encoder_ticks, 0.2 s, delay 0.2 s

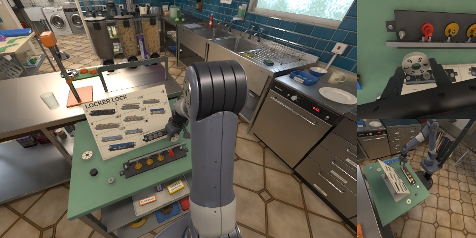R joints 15 29 98 14 40 -42, 505 -83 106, 26 9 -96, -31 95 0, 50. Torso joints 521. Base. Camera 17 118 693, 67 -31 -67, -42 -91 0
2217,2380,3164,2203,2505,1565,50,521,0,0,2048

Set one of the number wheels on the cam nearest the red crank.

2173,2358,3228,2253,2472,1458,41,521,0,0,2048
